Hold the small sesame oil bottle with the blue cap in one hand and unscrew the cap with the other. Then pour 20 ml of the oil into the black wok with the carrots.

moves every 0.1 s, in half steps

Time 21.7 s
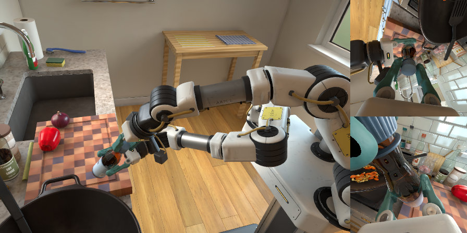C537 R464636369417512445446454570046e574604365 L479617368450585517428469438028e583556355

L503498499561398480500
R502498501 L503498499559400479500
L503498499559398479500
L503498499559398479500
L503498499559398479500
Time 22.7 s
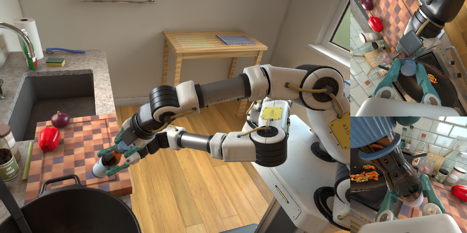C537 R464636369417512445446453570046e574604365 L479617368450585517572552455028e583558364

L503498499560398477500
L503498499559400479500
L504498500559400479500
R502498501 L504498500559398479500
R501500503 L504498500561398480500e496506507
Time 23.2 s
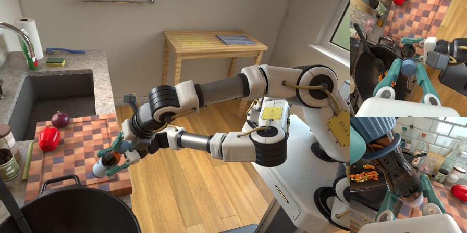C537 R464637369417512445446453570046e574604365 L479617368450585517579537548028e583560367

R499502502 L503498499559400479500e497502498
R499504502 L503498499558402481500
R500502500 L503498499550414483500
R502502501 L504498500540432487500
R502498501 L504498500523462493500
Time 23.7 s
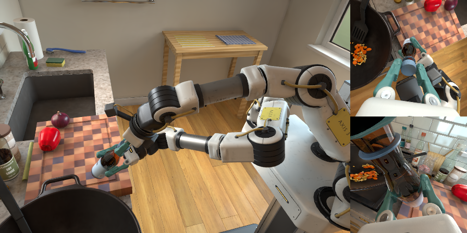C537 R463638369417512445446454571046e573605366 L479617367450585517533501594028e583560368

hold
hold
L503498499500500500500
hold
L505490499
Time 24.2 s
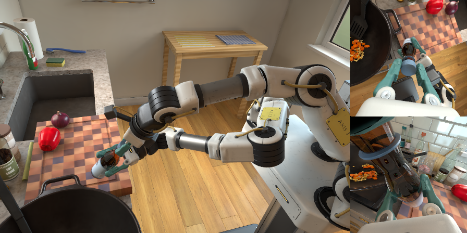C537 R463638369417512445446453570046e573605366 L479617368450585517527496596028e583560369

L514478497
L534466485498500499500
L562462470494502494500
R502492497502500501500 L587470452490504489500
R497484489506502501500 L601488439485508486500
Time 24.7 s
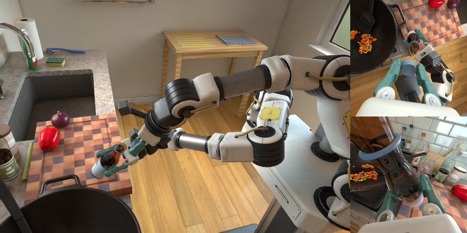C537 R463637369417512445446453570046e573605366 L491610361453587515528499596028e591553367

R487466478513504505500 L608502432484508484500
R478448466523506509500e515490495 L609508430482508483500
R473434456530510513500e517488494 L609506430482508483500
R470430452532512512500e515490495 L610506428481508482500
R470436452534512513500e511488497 L609506430482508483500
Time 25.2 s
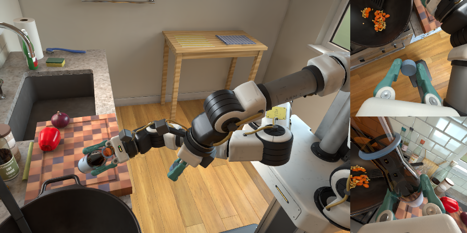C537 R456625360413516454455435562046e576602365 L516612344465594505535508593028e608543356

R469448454534510513500 L608508432483508481500
R470466452533510515500 L591510445487506483500e561490371
R471486455533512515500 L567506458488504488500e544500403
R472504458533512515500 L540500475491502495500
R473514463533510515500 L520498491495502497500
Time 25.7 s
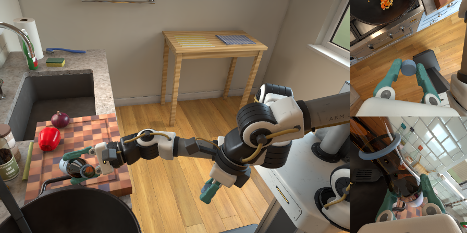C537 R448621348407517466468416544046e575604365 L532614333474596498540513591028e621540333

R476520467530510513500 L509498501
R481520473526508511500
R486516480521506508500
R494508487513504505500
R497504493507502504500
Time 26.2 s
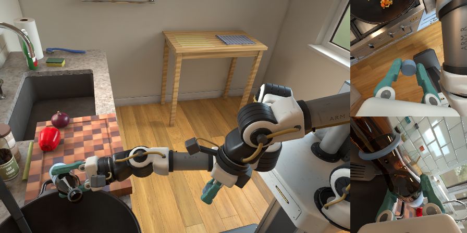C537 R444625343405516474476408530046e571609367 L533614333474597497540513591028e622540332

R500500500503502502500
hold
hold
hold
hold
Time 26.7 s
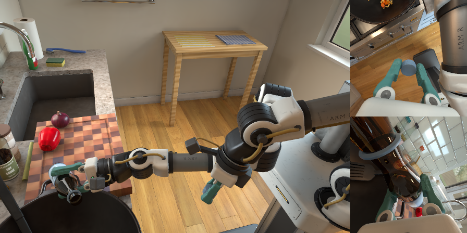C537 R444626342404516475477407529046e571610367 L533614333474597497540513591028e622540332

hold
R502496504 L504498505
hold
hold
R501496503
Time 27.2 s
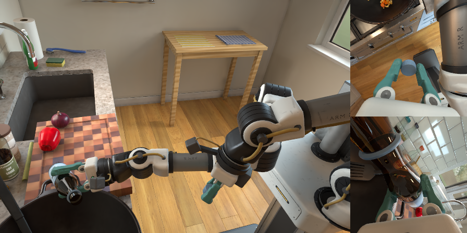C537 R444625343404516475477407529046e571610367 L533614333474597497540513591028e622540332

hold
hold
hold
hold
hold
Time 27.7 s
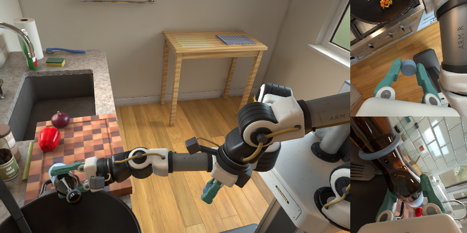C537 R444625343404516475477407529046e571610367 L533614333474597497540513591028e622540332

hold
hold
hold
R502498504505500503500
R501498505509500508500
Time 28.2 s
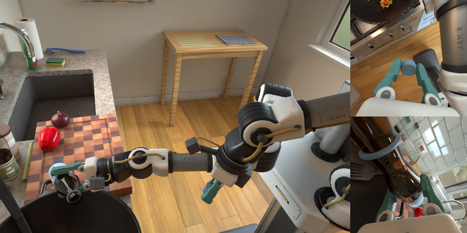C537 R444625343404515475478406528046e571610367 L533614333474597497540513591028e622540332

R500500507519500516500
R499504506524500522500
R500504504528500524500
R500504504528500524500
R502498504524500519500
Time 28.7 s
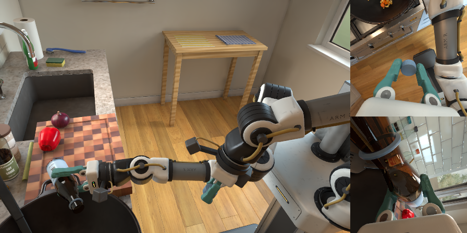C537 R443627344403505477492401510046e571623369 L533614333474597497540513591028e622540332

R503496502517500515500
hold
hold
R501496503500500500500
hold
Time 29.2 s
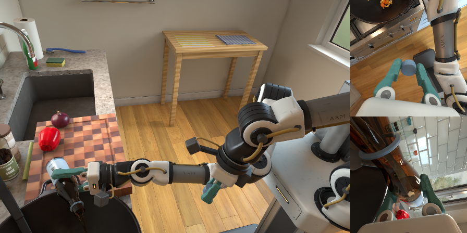C537 R443626343403501477499400502046e571628370 L533614333474597497540513591028e622540332

hold
hold
hold
hold
hold
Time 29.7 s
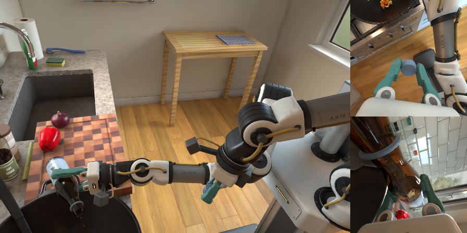C537 R443626343403501477499400502046e571628370 L533614333474597497540513591028e622540332

hold
hold
hold
hold
hold
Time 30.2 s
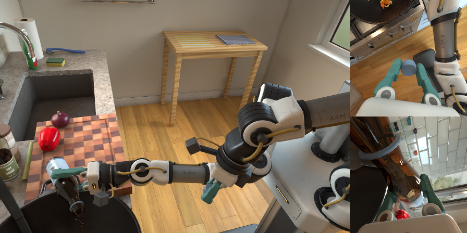C537 R443626343403501477499400502046e571628370 L533614333474597497540513591028e622540332

hold
hold
hold
hold
hold
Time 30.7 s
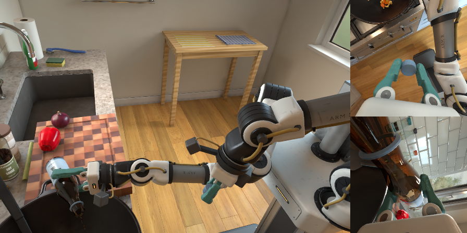C537 R443626343403501477499400502046e571628370 L533614333474597497540513591028e622540332

hold
hold
hold
hold
hold
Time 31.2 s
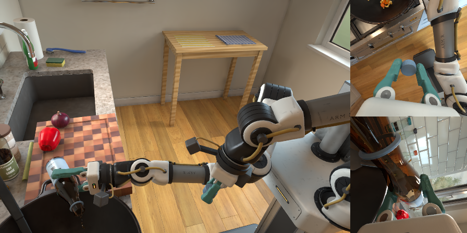C537 R443626343403501477499400502046e571628370 L533614333474597497540513591028e622540332

hold
hold
hold
hold
R502498504493500496500
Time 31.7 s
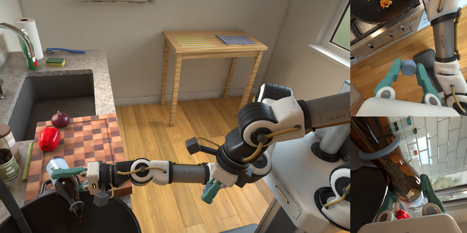C537 R443626343403501477498400502046e571628370 L533614333474597497540513591028e622540332

R502500504487500490500
R503498502480500483500
R504494500475500480500
R505492499476500481500
R504492500481500484500
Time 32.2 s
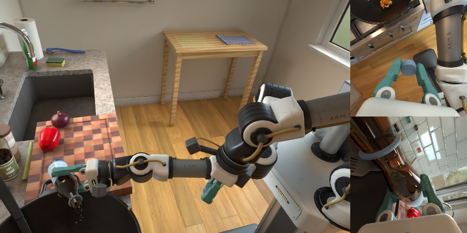C537 R443626343403510476485403519046e571619368 L533614333474597497540513591028e622540332

R503494499
R502496501496500495500
hold
hold
hold
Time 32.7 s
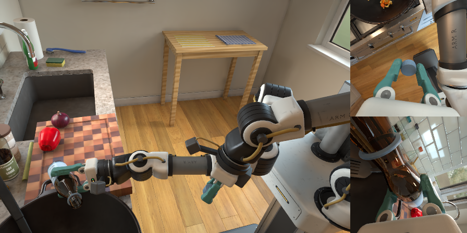C537 R443626343404512476482404522046e571614367 L533614333474597497540513591028e622540332

hold
hold
hold
hold
hold
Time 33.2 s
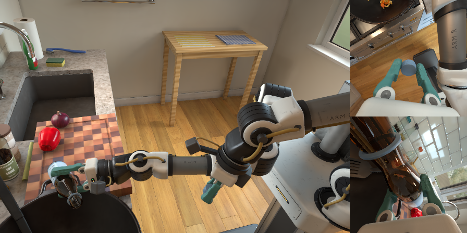C537 R443626343404512476482404522046e571614367 L533614333474597497540513591028e622540332

hold
hold
R501496510496500500500
R498496520489502496500
R495496536480508490500
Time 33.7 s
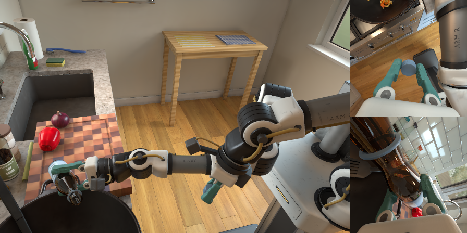C537 R443626345404513476481406527046e571614367 L533614333474597497540513591028e622540332

R491496546473510486500
R495498536480508490500 Le497498517
Le496496526
hold
Le496498523
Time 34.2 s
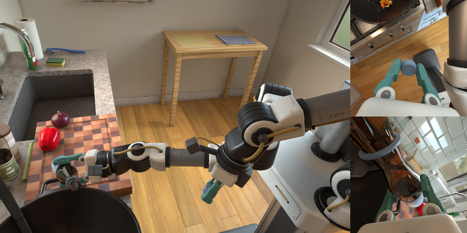C537 R442626350403516479477410538046e570609367 L533613333474597497540513591028e622540335

hold
R500496512492502498500 L499500506
R494496534480506490500 L488504516
R489496554469510486500e483466509 L469514528502498501500
R485496564464512483500e476456513 L447524545504498500500
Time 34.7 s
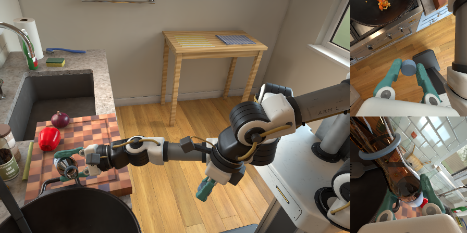C537 R440626357404519481474418551046e568606368 L529615336474597498540512591028e618540340

R485496564462512482500 L430532559503498502500e420516576
R485496564462514482500 L419538566505498503500
R488496563462514482500 L415540568505496503500
R489498561462512482500 L416540571507498504500
R487500565462512482500 L417540569507498504500
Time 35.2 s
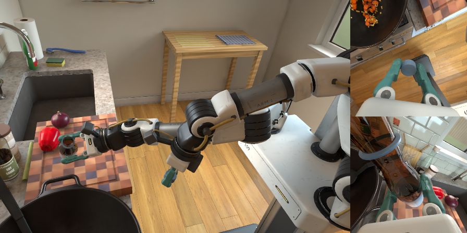C537 R436626372405527484470443577046e562593373 L509625352474597501538509592028e599546357

R487504569462512482500 L417540569507498504500
R484510577464514483500 L417542569505496503500
R482516585464512483500e455466557 L418544568504498505500
R479522590464512483500e450474564 L420550564506498506500
R480524593462512482500e449480570 L426560561506498506500
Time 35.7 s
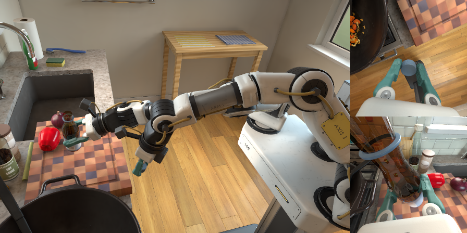C537 R431630391408536484473474593046e553583385 L489636368472596504536506593028e581561366

R481530594462512482500 L435572554505498503500e433580502
R480540595464512483500 L445586546505498503500
R481554591471510485500 L453594535505498503500
R484572581483506490500 L462598529505498503500
R490572564493502496500 L472584523
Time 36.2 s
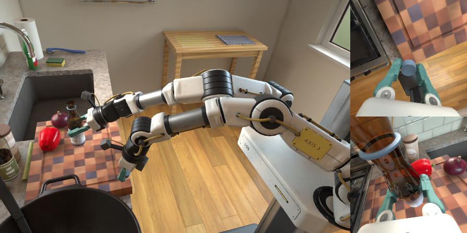C537 R426641410411542482479499598046e541584402 L477656377471596507534504594028e567581368

R496560542 L482562515502498504500
R499538521 L492538509
R503522507 L499524502
R503514502500502500500 L503516499
R505510499 L504510498
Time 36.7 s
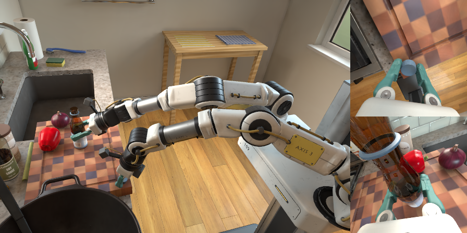C537 R425652417411542482480500598046e537592405 L475667379470595507533503594028e564590368

R504504498 L503506499
hold
hold
hold
R504502498500500500526 L501498498500500500522
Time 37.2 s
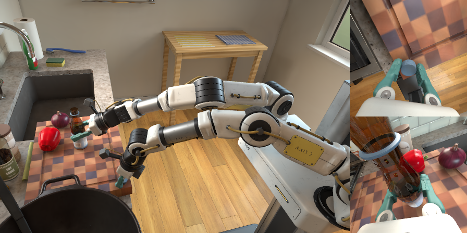C537 R425652417411542482480500598046e537592405 L475667379470595507533503594028e564590368

hold
hold
hold
hold
hold
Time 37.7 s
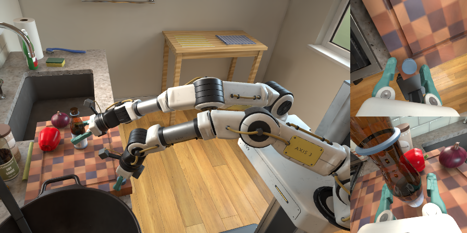C537 R425653417411542482480500598072e537593405 L474667379470595507533503594050e564591368

hold
R509496501 L505490499
R520494502 L505480499
R536488505 L505458499
R555484509e520468475 L508438498500500500522
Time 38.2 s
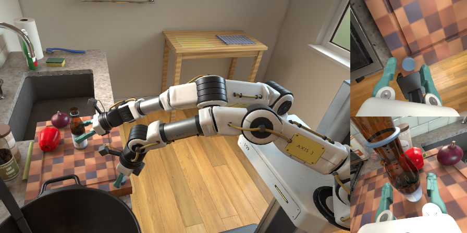C537 R428653417411542482480500598072e539590403 L474664379470595507533503594050e565588368

R567472512501500498500e528454472 L519418495
R573460513500500496500e532444477 L531408491
R569448513501500494500 L541408490
R559442510501500494500 L544412489
R545448506501500494500 L536428491
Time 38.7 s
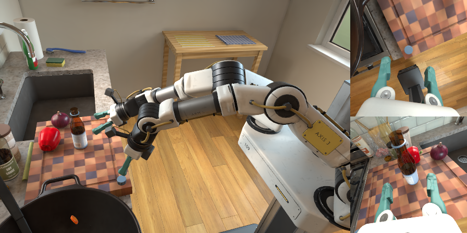C537 R445642421413545482480500598072e547576398 L482642378470595508533503594072e572572368

R532460505 L526450492
R517478503 L515474495
hold
hold
L503498499
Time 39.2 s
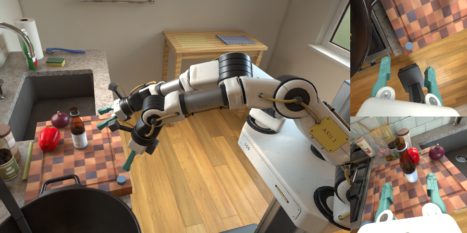C537 R447638421413547483480500598072e550570399 L484638377470595507533503594072e576567368

hold
hold
hold
R503496495 L502498497
L503498495
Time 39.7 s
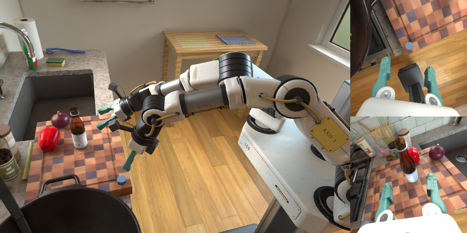C537 R447638421413547483480500598072e550570399 L484637377470595507533503594072e576567368

R503496495
hold
hold
hold
hold
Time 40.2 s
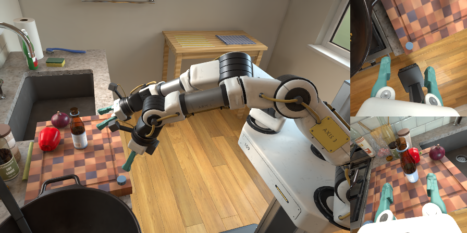C537 R447638421413547483480500598072e551570399 L484637377470595507533503594072e576567367

hold
hold
hold
hold
hold
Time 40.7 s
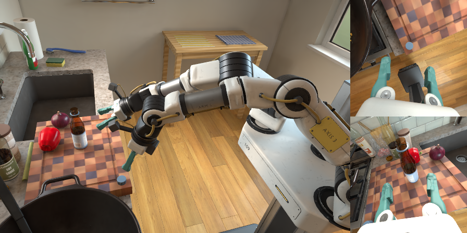C537 R447638421413547483480500598072e551570399 L484637377470595507533503594072e576567367

hold
hold
hold
hold
hold
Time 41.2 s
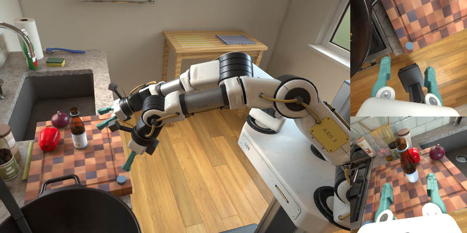C537 R447638421413547483480500598072e551570399 L484637377470595507533503594072e576567367

hold
hold
hold
hold
hold
